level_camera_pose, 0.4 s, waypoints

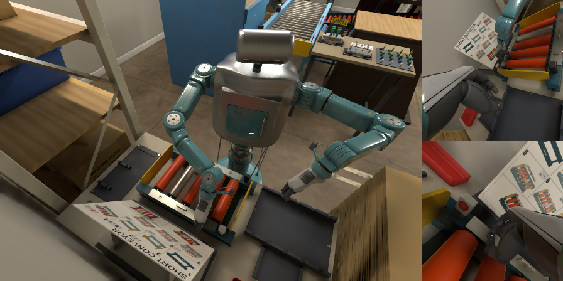R -23 869 296, -1 100 -1, -47 -2 -88, 2, tips 17 35 106, 19 58 108, 7 45 71. L 304 694 340, -1 100 0, 89 1 45, 20, tips 15 -29 125, 21 -64 125, 4 -64 125. Base. Camera 941, 1 76 65, 100 -1 0
R494717324499600499453498412002t500500500i500500500m500500500 L576673335499600500589501545020t500500500i500500500m500500500 B500500500

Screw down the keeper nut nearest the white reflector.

R495717324499600499453498412008t501496499i499505499
